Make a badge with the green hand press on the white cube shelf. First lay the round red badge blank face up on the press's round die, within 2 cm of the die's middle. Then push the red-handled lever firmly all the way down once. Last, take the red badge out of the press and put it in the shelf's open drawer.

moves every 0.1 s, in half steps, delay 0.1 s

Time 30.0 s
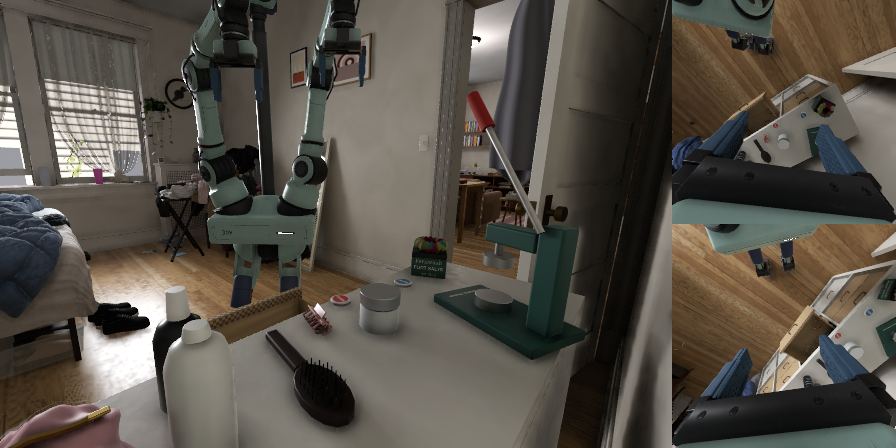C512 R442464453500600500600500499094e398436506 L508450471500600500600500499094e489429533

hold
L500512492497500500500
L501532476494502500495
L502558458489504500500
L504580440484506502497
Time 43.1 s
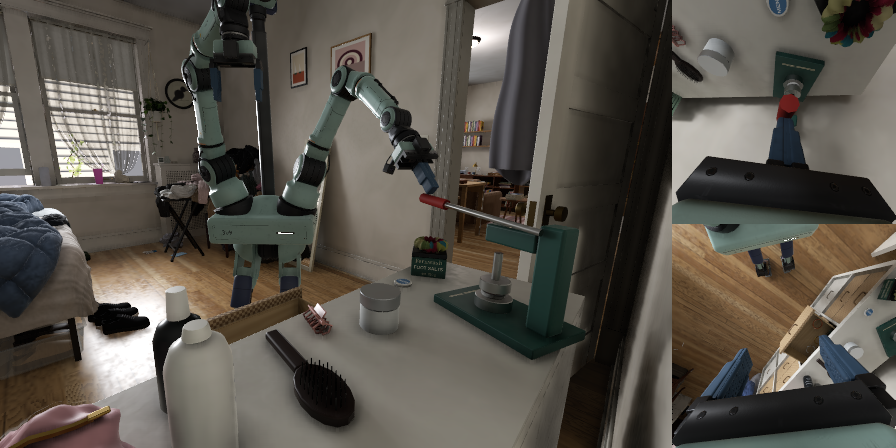C512 R441464454500600500600500499094e398436506 L560519422528573437592500540000e513439517

L499546501
L500540500
L500540500
L500540500506500503500
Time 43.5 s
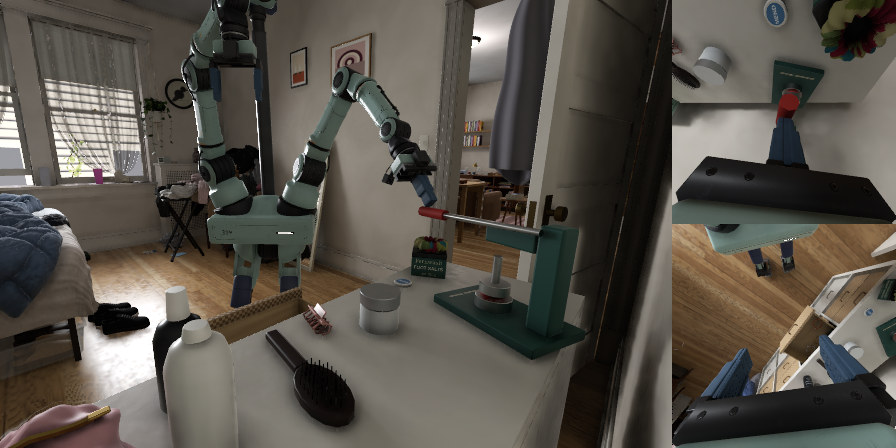C512 R441464454500600500600500499094e398435506 L559524423528572437592500540000e515440514

hold
hold
hold
L500508500
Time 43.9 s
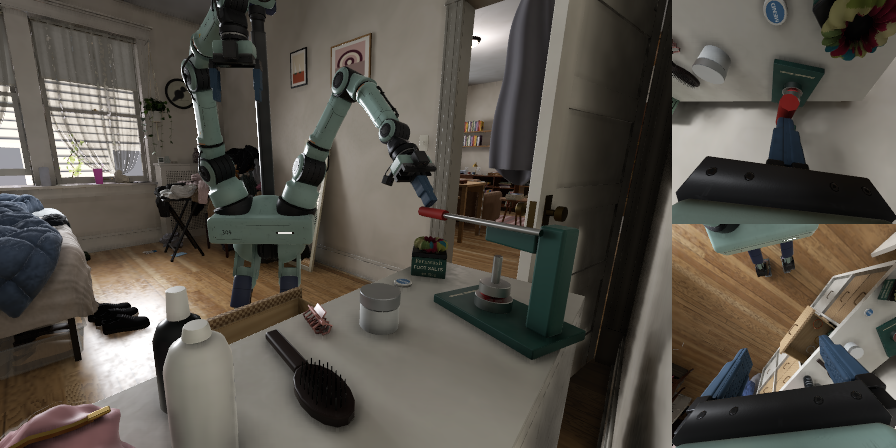C512 R441464454500600500600500499094e398435506 L559524423528572436592500540000e515440514

L501474499506500503500
L503436494501500501500
L505400489494500497500
L508388480493500496500
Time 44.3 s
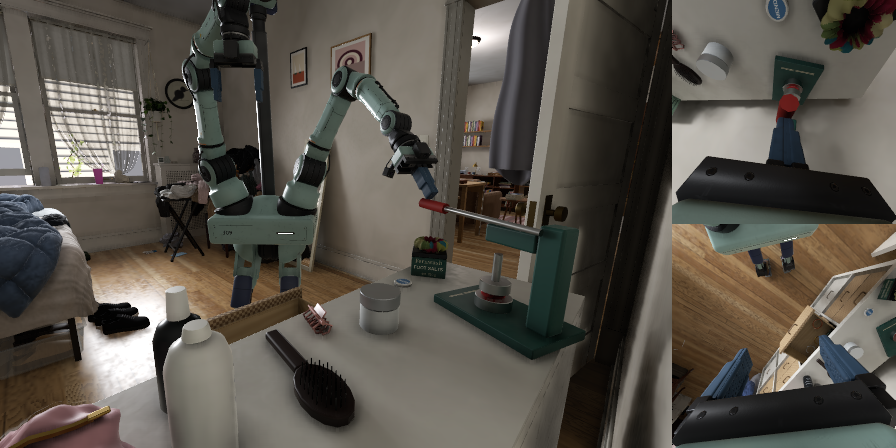C512 R441464454500600500600500499094e398436506 L560515422528572436592500540000e513438518

L512390470493500496500
L517390461490500496500
L520392453490500496500
L524396446490500496500
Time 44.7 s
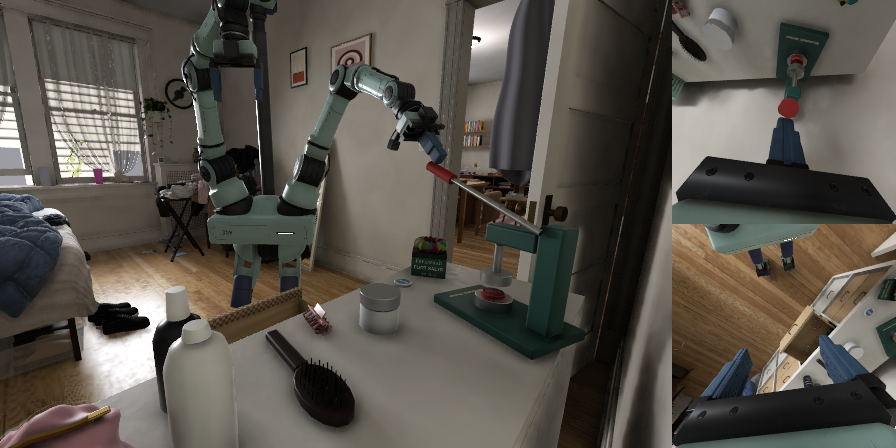C512 R442464454500600500600500499094e398436506 L563494416530567432592500540000e512437521

L527402437490500496500
L529408431490500496500
L531414427490500496500
L528426430490500496500e517534436
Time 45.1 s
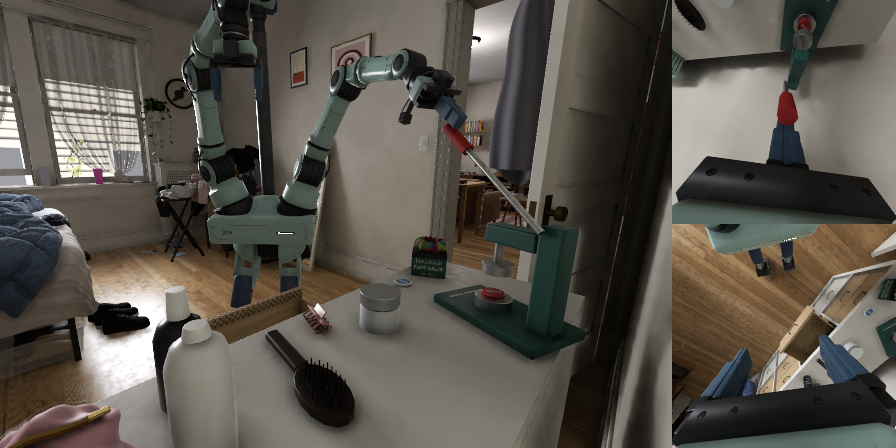C512 R442464454500600500600500499094e398436506 L568477404531563429591500540000e513440512

L525438436e518538437
L523450450494500497500
L519460460
L509476476
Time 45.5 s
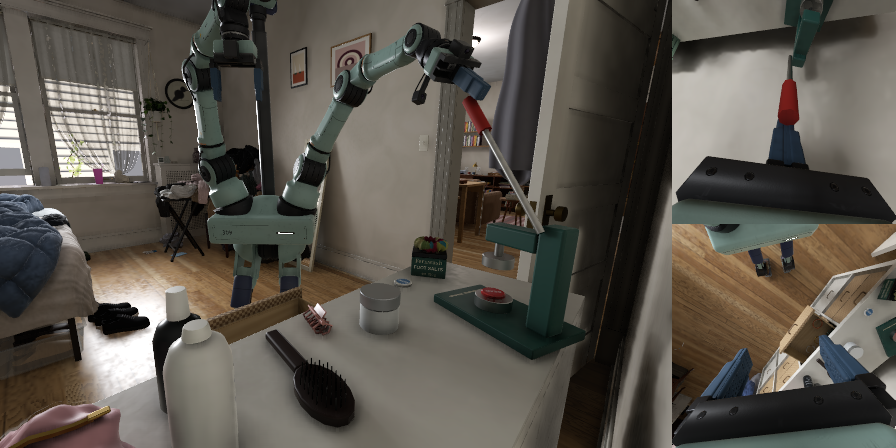C512 R442464453500600500600500499094e398435506 L572468394532560427592500540000e516447501

hold
L500494497
hold
L500498500499500499500
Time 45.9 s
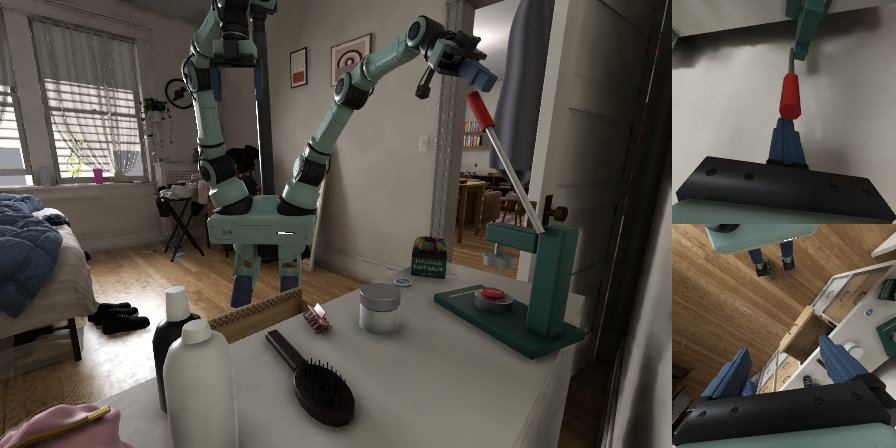C512 R442464454500600500600500499094e398435506 L572466393532559426592500540000e516448499

L500500500
hold
hold
L495484514
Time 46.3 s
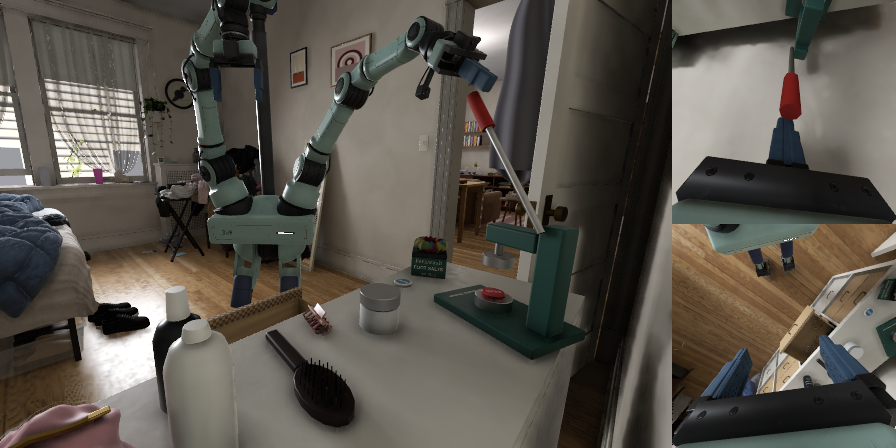C512 R442464454500600500600500499094e398435506 L572466393533559426592500540000e516448499

L487470531
L476472557
L468496574
L465536577
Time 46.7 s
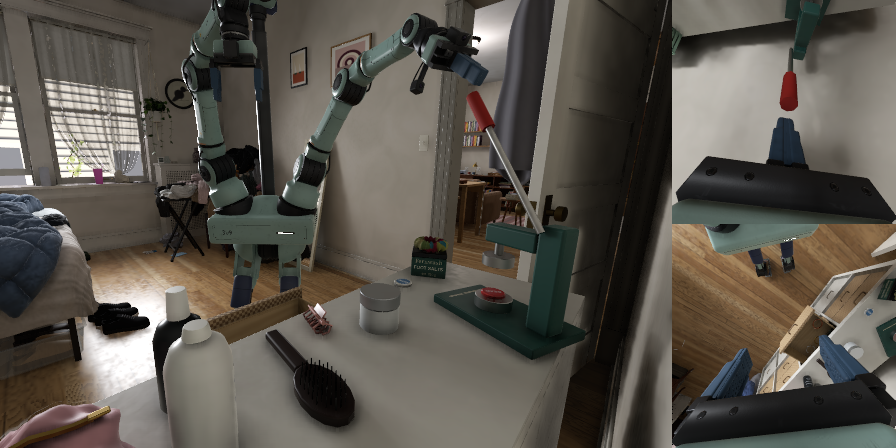C512 R442464453500600500600500499094e398435506 L569463402533559426592500540000e513441510

L471574569501500501510
L481602546503498503500
L494616524503494503513
L504620504506492503500
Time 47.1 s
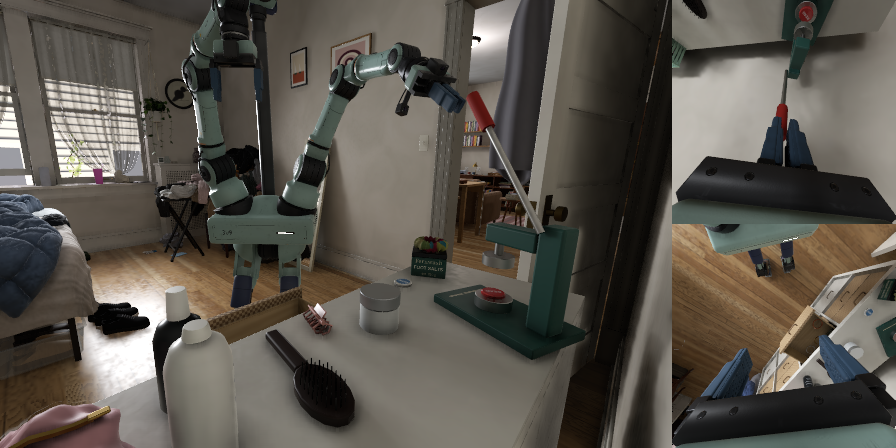C512 R442464454500600500600500499094e398436506 L565479411534559427591500542022e511437521

L512620490506490503512
L517620483506490503500
L518620478506490503512
L518620478506490503500
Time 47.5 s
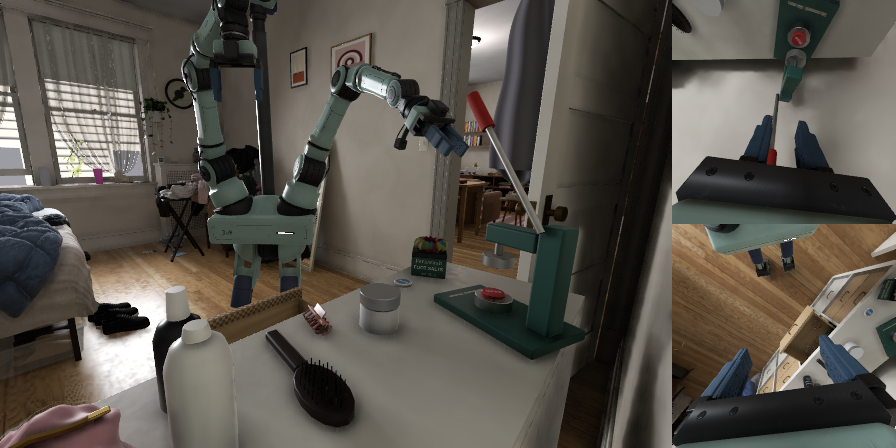C512 R442464454500600500600500499094e398435506 L568501409537562431588500547046e513440513

L516618477506490503510
L516618477504492504500
L518616478504492504507
L519618480504492501500
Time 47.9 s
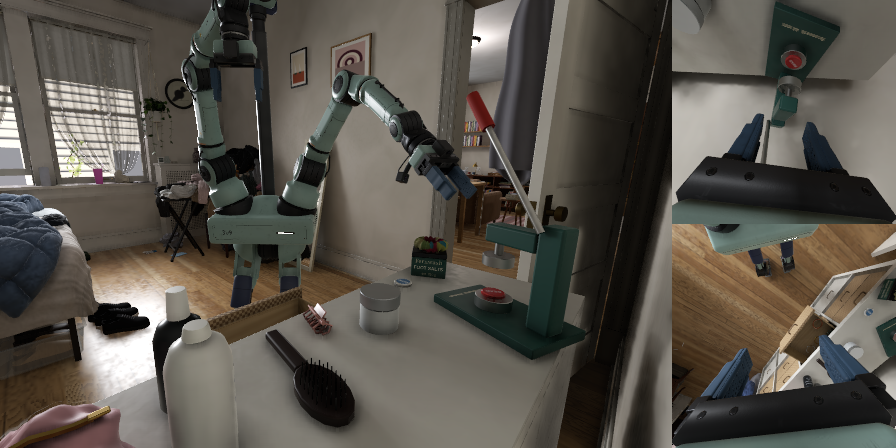C512 R442464453500600500600500499094e398435506 L571523405539566436585501552063e515448499

L518616478504494501500
L516612477503496500500
L518600478
L512580484500498500500
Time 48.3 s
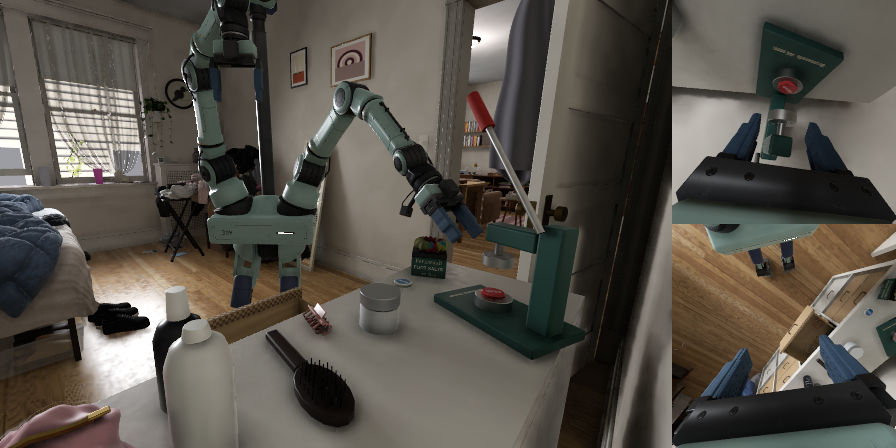C512 R442464453500600500600500499094e398435506 L574544400541567438584500555063e516459486

L508556488
L506530494
hold
hold
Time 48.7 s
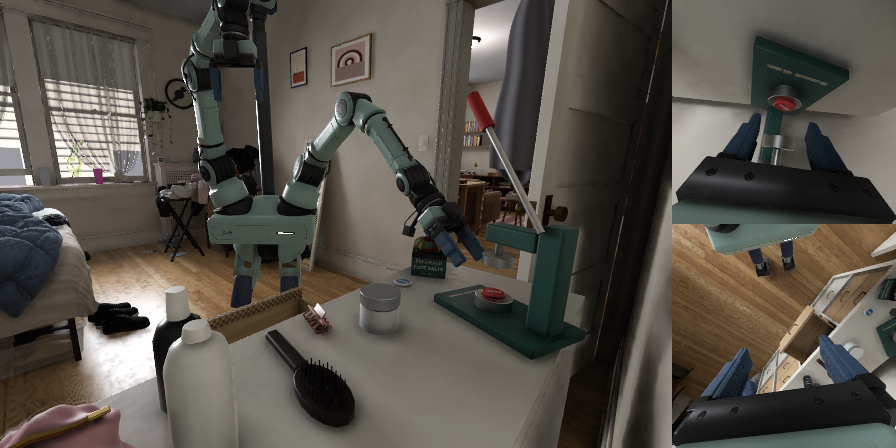C512 R442464453500600500600500499094e398435506 L575551399541567438583500556063e517464482

hold
L508514486
L520528470
L531544455500502500500
L537548449
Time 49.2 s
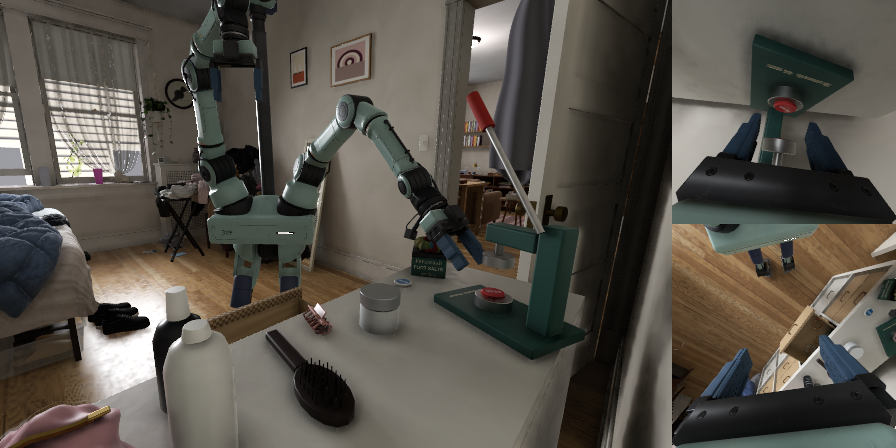C512 R441464454500600500600500499094e398435506 L577554396541567438583500555063e518468480

L531542455
L525530465500500500494
L514516480
hold
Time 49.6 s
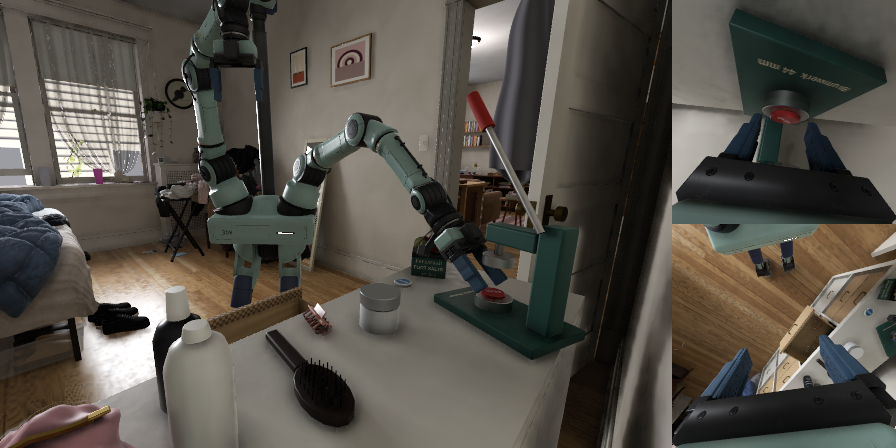C512 R442464453500600500600500499094e398435506 L583562388541567438584500555057e525482477

hold
hold
L499502499500500500481
hold
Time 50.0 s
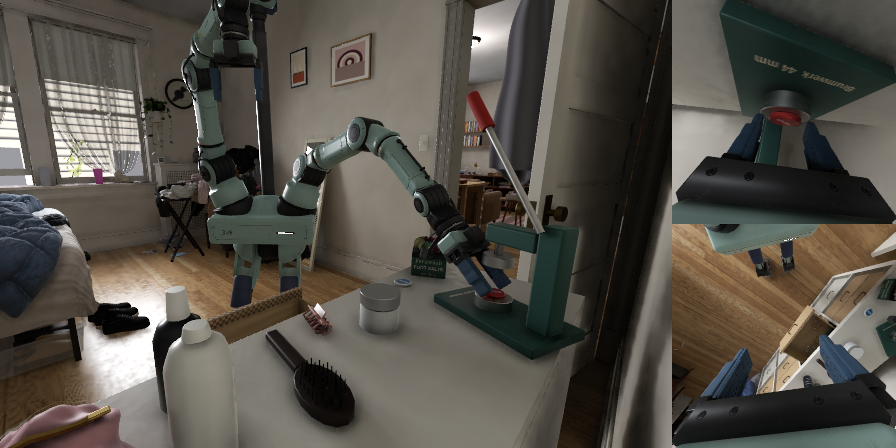C512 R442464453500600500600500499094e398435506 L583562387541567438584500555044e526482477

hold
hold
L500500500500500500493
L500500500500500500504
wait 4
L491486516
L480468533
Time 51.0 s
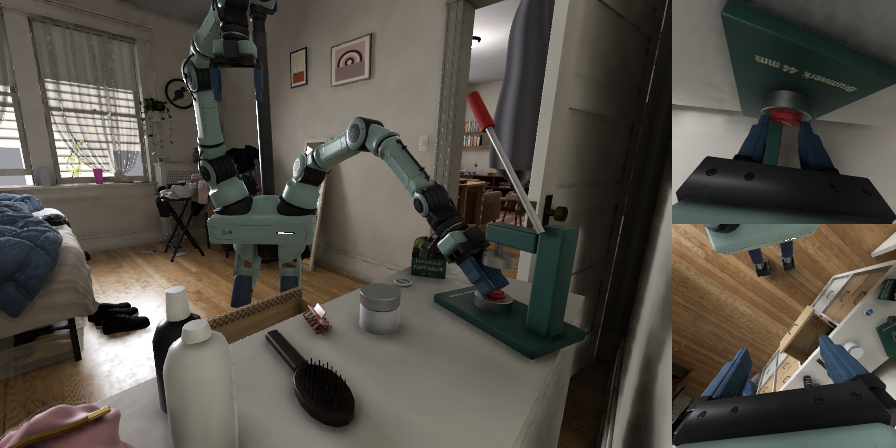C512 R442464453500600500600500499094e398436506 L583562387541567438584500555042e525481477

L469436548500504500500
L463414553500506500500
L460398553501508501500
L456394552501508501500
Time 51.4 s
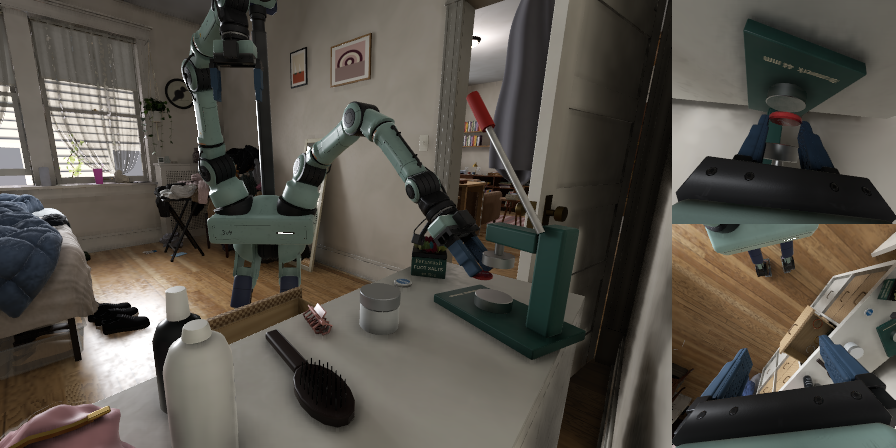C512 R442464453500600500600500499094e398435506 L578550396539567437585500553042e521464485

L438402546503514500500
L416418539503520500500
L392446524506528500500
L377472510506534500500
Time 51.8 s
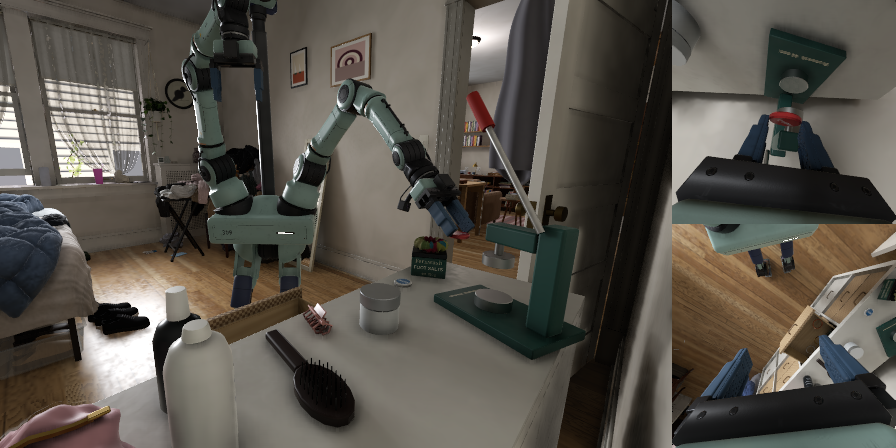C512 R442464454500600500600500499094e398435506 L568535403535567435589500547042e518452495

L367494501506536500500
L364504495506538500500
L363510494504538501500
L363514494504538501500
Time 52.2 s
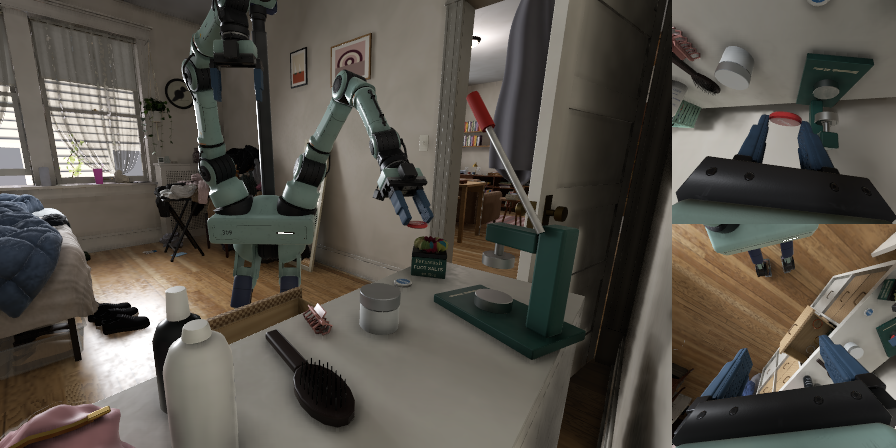C512 R442464453500600500600500499094e398435506 L541532404518570431597498523042e513445502

L363518497504538501500
L363522497506538500500
L366526497506536500500
L367530498506536500500
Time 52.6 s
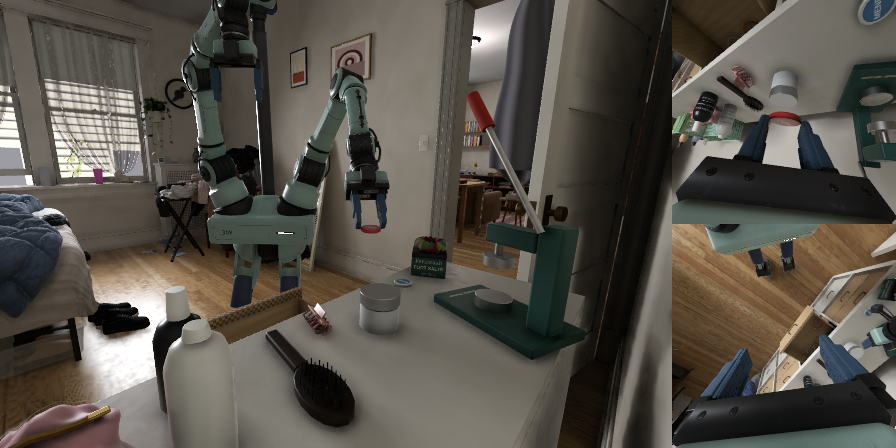C512 R442464454500600500600500499094e398435506 L516535404501572431600498499042e511444501

L367532498504536501500
L370534498504538501500
L371538496504538501500
L377546491506536500500
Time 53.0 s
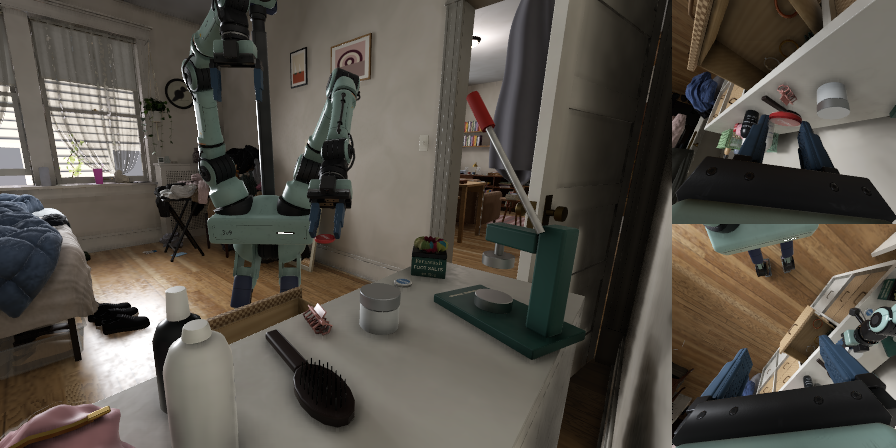C512 R442464454500600500600500499094e398435506 L492541403485574435597498476042e508447495

L388560479506532500500
L404574464504530501500
L428586454503524500500
L451588450501518501500
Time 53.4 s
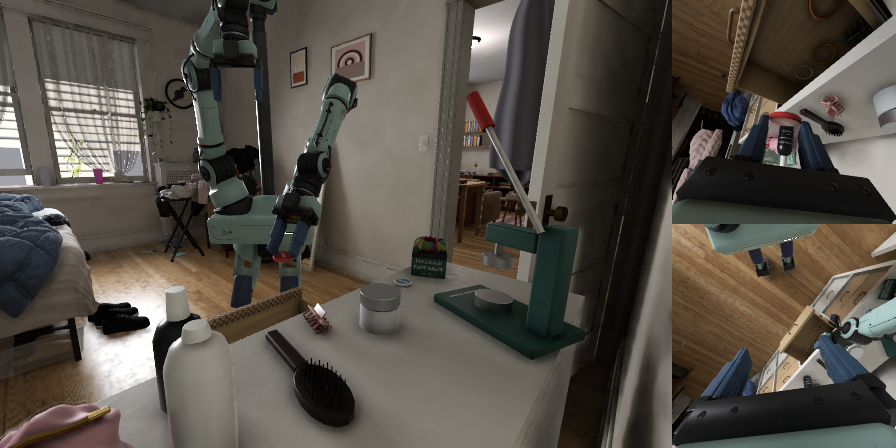C512 R441464454500600500600500499094e398435506 L472553399472576442590500456042e507458482

L468572456501512501500
L481552468500508500500
L491526480
hold
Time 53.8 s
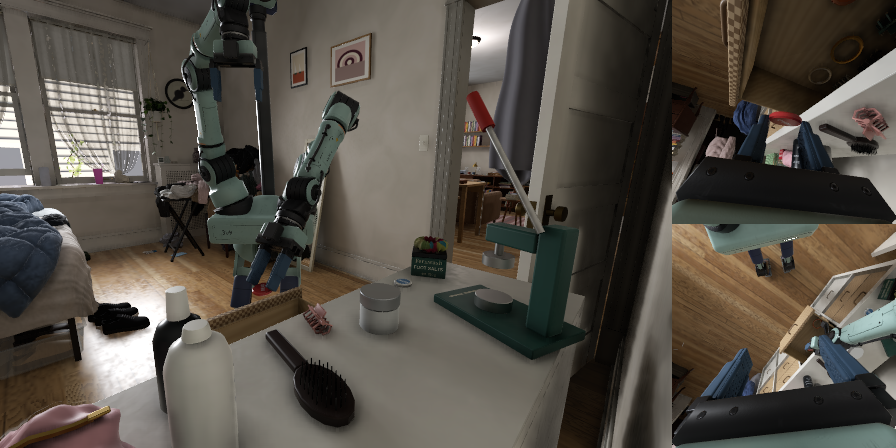C512 R442464453500600500600500499094e398435506 L465565391467577445586500449042e507469473

hold
hold
L498524496
L494550489
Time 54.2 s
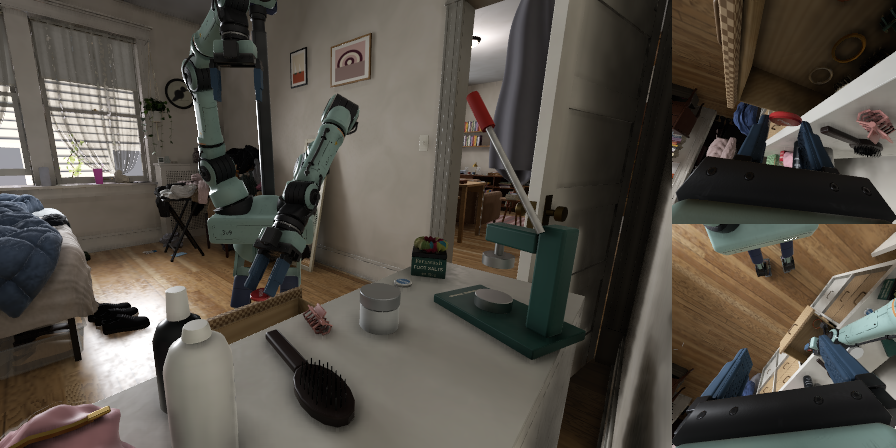C512 R442464454500600500600500499094e398435506 L465567391467577445586500449042e507470473

L490584482
L487600476
L485614478
L487618476
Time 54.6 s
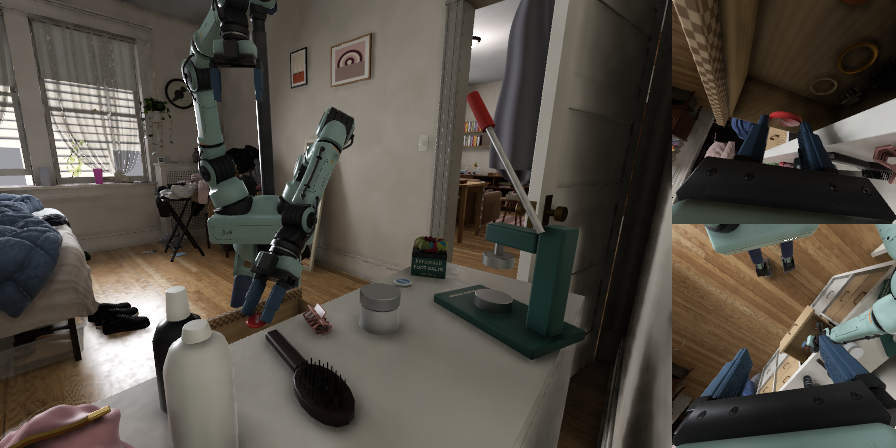C512 R442464453500600500600500499094e398435506 L463584387467577445586500449042e502483465

L490622479
L491622480
L493612485
L493596487
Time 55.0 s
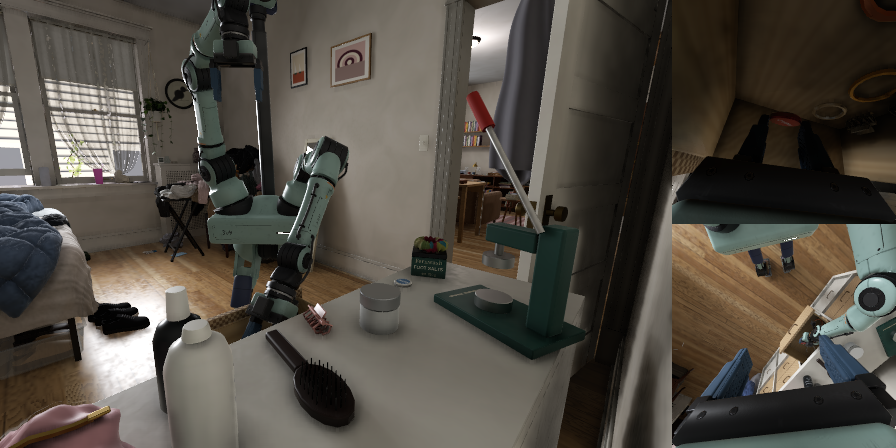C512 R442464453500600500600500499094e398435506 L461606383467577445586500449042e499504460

L496572493
L498550496
L501524499
L503510500500500500514
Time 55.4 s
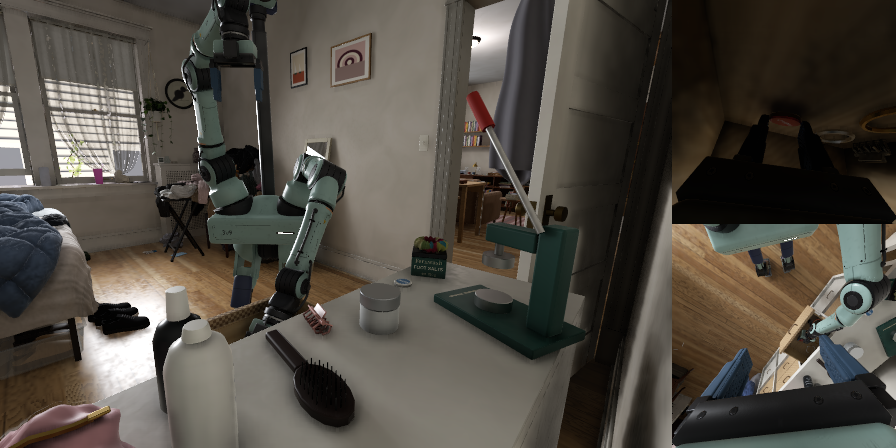C512 R442464453500600500600500499094e398435506 L460617382467577445586500449042e498513459

hold
hold
hold
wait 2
L502476504
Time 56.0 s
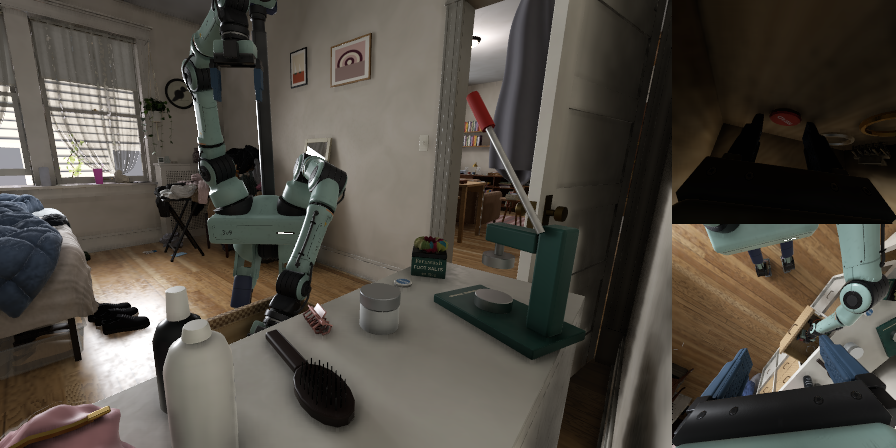C512 R442464453500600500600500499094e398435506 L460617382467577445586500449056e498515459

L504450507500500500503
L507416513
L509398517
L510384518
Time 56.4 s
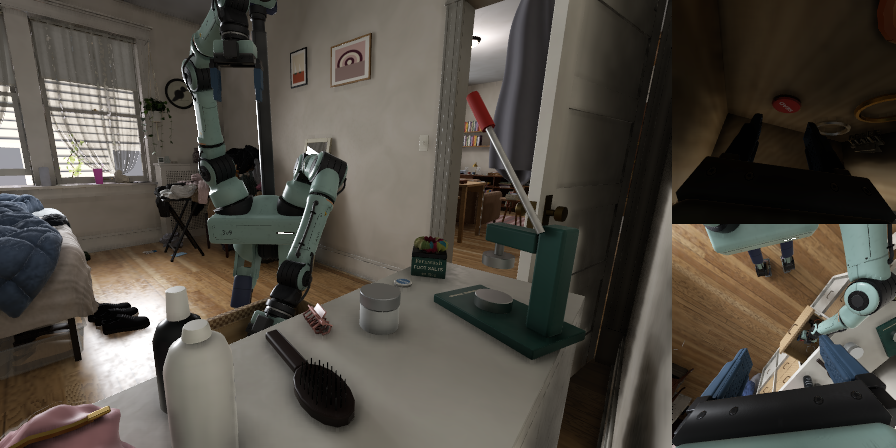C512 R442464453500600500600500499094e398435506 L461607384467577445586500449059e499501460

L512380519
L513380521
L512378522500500500503
L510378521
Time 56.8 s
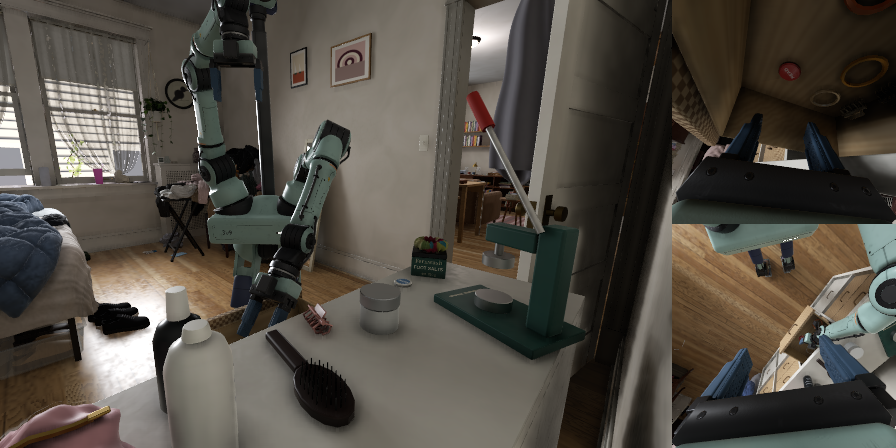C512 R442464453500600500600500499094e398435506 L463587387467576444586500449059e501485464

L509378520
L510384518
L510392518
L509414514e539462546
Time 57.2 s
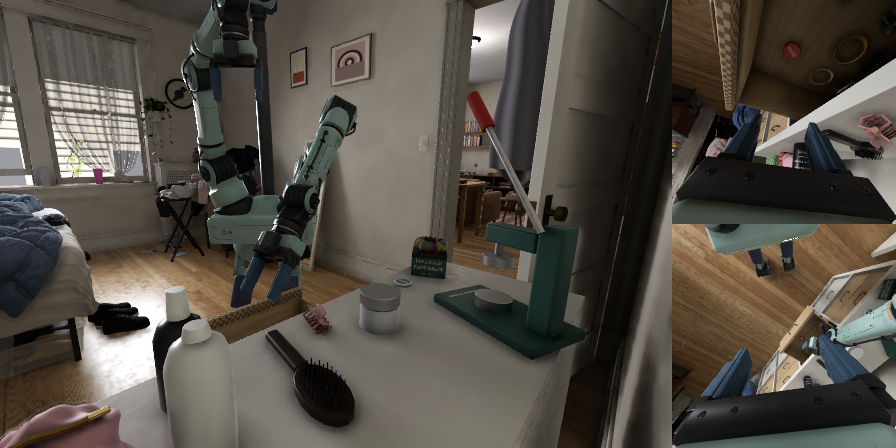C512 R442464453500600500600500499094e398435506 L465565391468576444586499449062e506469473

L506440511501502501503e532478533
L504470504e520492516
L501486501e507496507
L500498500500500500500e501500501
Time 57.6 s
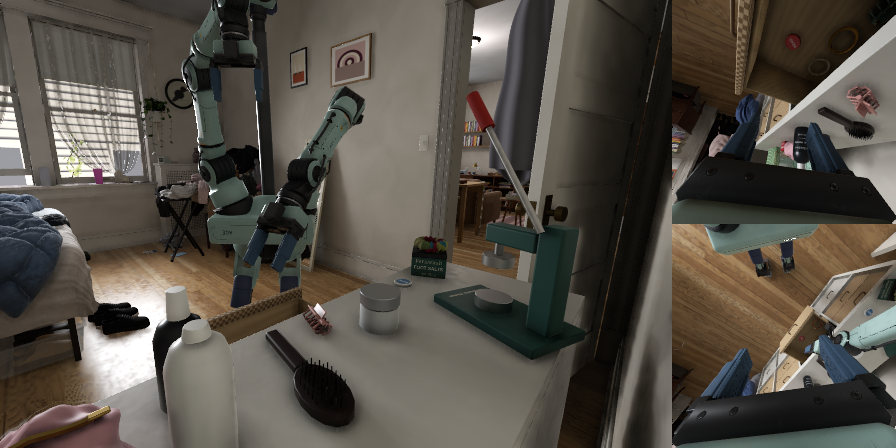C512 R442464454500600500600500499094e398435506 L467552393467577445586500449065e512463480

hold
hold
hold
hold
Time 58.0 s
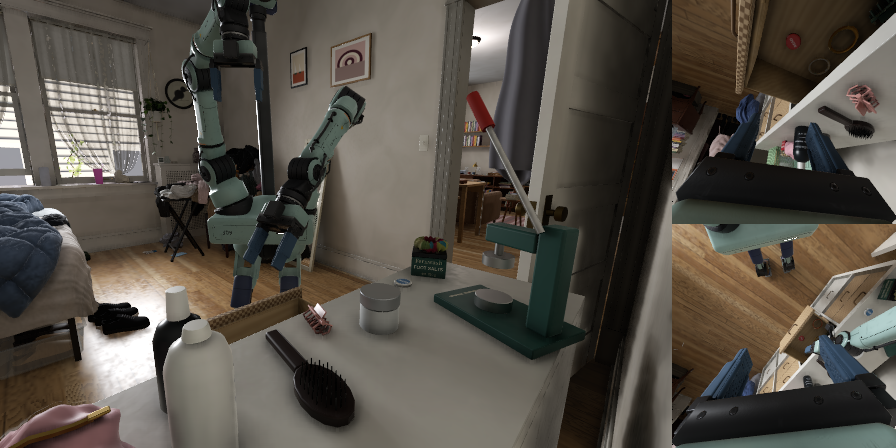C512 R442464454500600500600500499094e398436506 L467552393467577445586500449065e512463480

hold
hold
hold
hold
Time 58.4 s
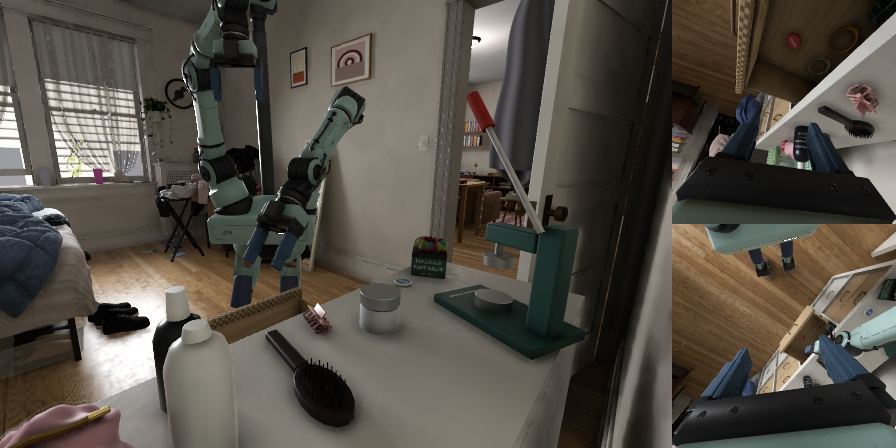C512 R442464453500600500600500499094e398436506 L467552393467577445586500449065e512463480

hold
hold
hold
hold
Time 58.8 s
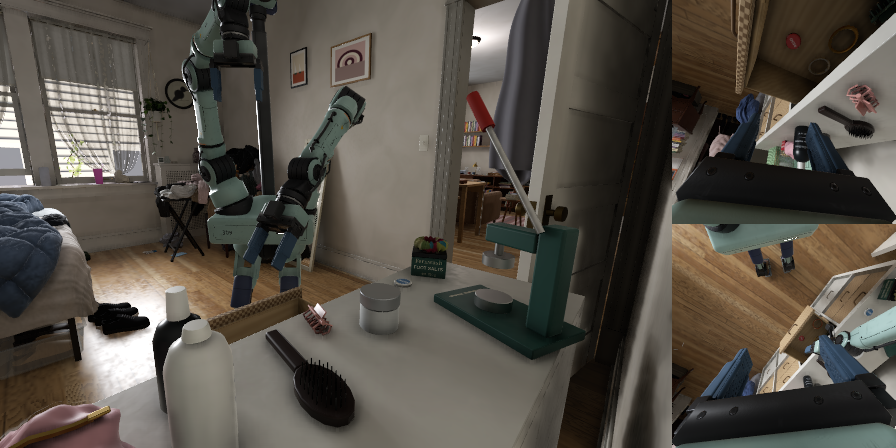C512 R442464453500600500600500499094e398436506 L467552393467577445586500449065e512463480

done
